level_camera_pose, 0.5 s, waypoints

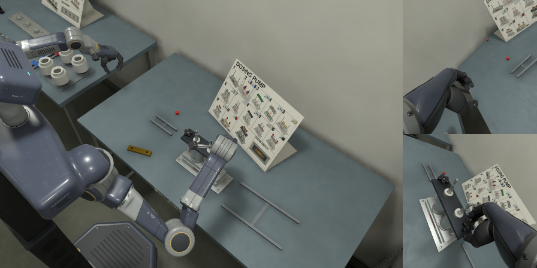R 67 1064 711, 0 100 0, 14 0 99, 23, tips 15 29 124, 24 68 125, 6 67 126, -10 40 65, -21 39 59. L -392 1015 1137, 0 100 0, -79 0 -61, 32, tips 15 -23 124, 23 -70 125, 6 -71 125, -10 -40 66, -21 -39 59. Base. Camera 2123, 0 79 61, 100 0 0
R517766428500600500514500599023t500500500i500500500m500500500r500500500l500500500 L402754534500600500421500439032t500500500i500500500m500500500r500500500l500500500 B500500500

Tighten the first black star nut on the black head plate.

R517766428500600500514500599005t503528490i498484496m500485494r500500494l501501496 L402754534500600500421500439033t501500499
